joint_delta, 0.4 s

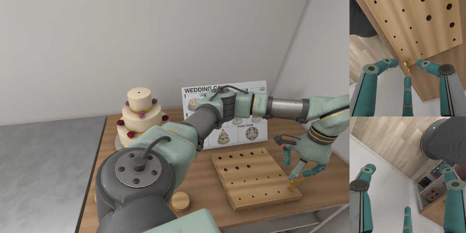R joints -17 130 29 111 -83 99 94, 386 -352 358, 0 0 -100, 0 100 0, 142, tips 0 -82 147, 71 41 147, -71 41 147. L joints 78 42 -71 92 -143 125 87, 538 256 140, 0 1 -100, 12 99 1, 47, tips 0 31 147, 27 -16 146, -27 -16 147. Torso joints 363. Base. Head 70 37. Camera 56 81 612, 27 75 -60, 94 -34 0

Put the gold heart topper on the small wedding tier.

R501499500501500501500500 L492452489436498468468501t500500500i500500500m500500500 B500500500 E499500
